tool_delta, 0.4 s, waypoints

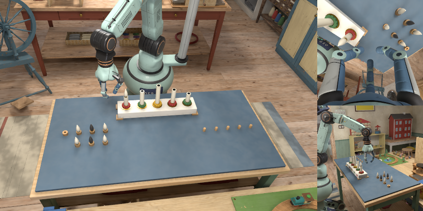R -177 725 834, 0 100 0, -95 0 -30, 34, tips 0 -25 147, 21 13 147, -22 13 147. Base. Camera 913, 4 69 72, 100 -6 0

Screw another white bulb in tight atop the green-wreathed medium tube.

R513557520499500397499t500500500i499499500m500500500
